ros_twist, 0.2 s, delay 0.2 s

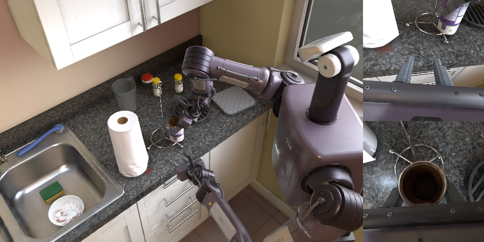R 444 -479 88, 54 -19 -82, -32 -95 0, 64. L 436 -277 79, 36 -79 -50, -91 -42 0, 36. Camera 445 674 1235, -2 -72 -69, -100 7 -4

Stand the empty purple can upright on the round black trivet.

right_twist: {linear: {x: -0.008, y: -0.004, z: 0.053}, angular: {x: 0.00, y: 0.00, z: 0.00}}
right_gripper: {position: 0.063}
left_twist: {linear: {x: 0.000, y: 0.000, z: 0.000}, angular: {x: 0.00, y: 0.00, z: 0.00}}
left_gripper: {position: 0.036}
